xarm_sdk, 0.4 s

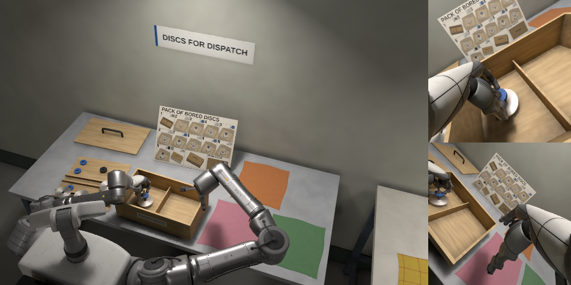R 576 -211 232, 0 0 -100, 95 30 0, 104, tips 9 -10 133, 25 112 135, 6 113 135, -11 113 131. L 614 95 64, -1 -18 -98, -100 7 0, 18, tips 16 -26 122, 18 -73 123, 7 -48 70, -11 -46 62. Base. Camera -433 -581 1539, 70 23 -68, 33 -95 2
right.set_servo_cartesian([575.5, -210.6, 232.5, 180.0, 0.0, 107.4])
right.set_gripper_position(850)
right.move_thumb(8.8, -10.0, 133.1)
right.move_index(24.9, 112.2, 134.9)
right.move_middle(6.5, 112.7, 135.3)
right.move_ring(-11.4, 113.1, 131.3)
left.set_servo_cartesian([614.3, 95.4, 64.2, -179.9, -10.3, -94.2])
left.set_gripper_position(146)
left.move_thumb(15.7, -26.3, 121.6)
left.move_index(17.6, -72.7, 123.3)
left.move_middle(6.6, -48.0, 69.7)
left.move_ring(-10.7, -46.0, 62.1)
base.move(0.0, 0.0, 0.0)

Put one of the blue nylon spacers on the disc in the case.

right.set_servo_cartesian([575.6, -210.6, 232.4, 180.0, 0.1, 107.4])
left.set_servo_cartesian([614.6, 95.7, 53.3, -179.9, -10.3, -94.2])
left.set_gripper_position(20)
left.move_thumb(15.7, -31.0, 121.0)
left.move_index(18.5, -68.0, 121.6)
left.move_middle(6.6, -48.0, 69.6)
left.move_ring(-10.6, -45.3, 61.9)
base.move(-0.1, 0.1, 0.0)
